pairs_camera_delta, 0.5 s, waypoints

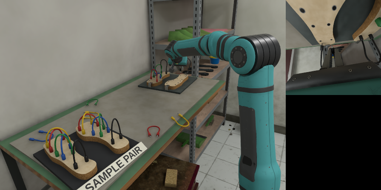R 244 -172 1371, 32 36 88, -92 -9 37, 10. Camera 490, -6 -92 -39

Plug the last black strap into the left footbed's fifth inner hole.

position x=+3 y=+17 z=+14 grip=-1
